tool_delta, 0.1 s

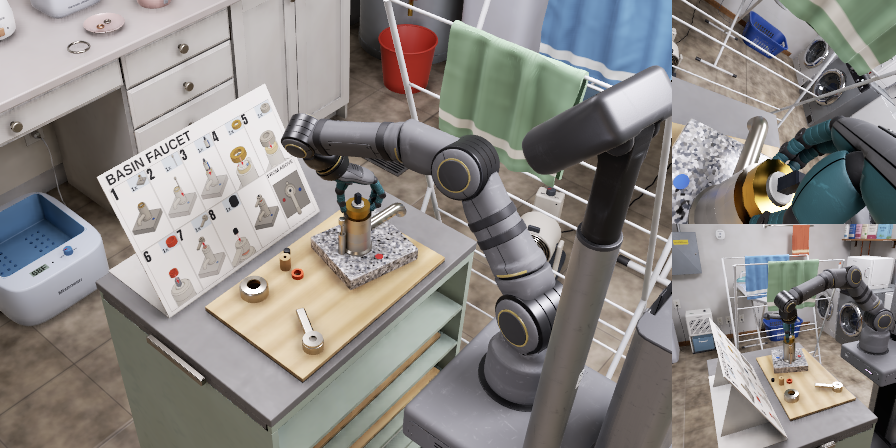R 43 1064 1262, 0 100 0, 98 0 19, 41, tips 11 11 104, 20 64 105, 5 65 105. Base. Camera 1212, 0 66 75, 100 0 0

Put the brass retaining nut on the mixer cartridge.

R501500501500500501485t506533491i498484497m500484496 B500500500
